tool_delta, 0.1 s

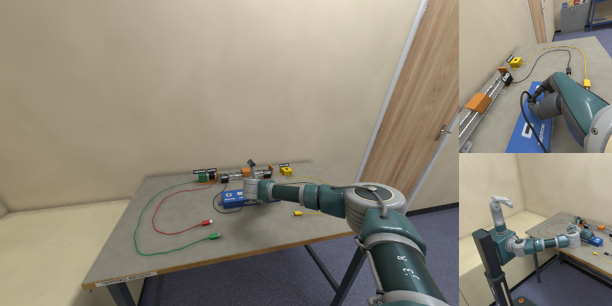R 161 449 636, -11 64 76, 99 -1 15, 3, tips 16 35 124, 15 61 125, 6 45 62, -10 43 56, -22 42 51. Base. Head -17 23. Camera 522, 0 39 92, 100 0 0

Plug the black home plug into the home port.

R498499502500500500497t504532484i507468484m500500500r500500500l501499501 B500500500 E500499
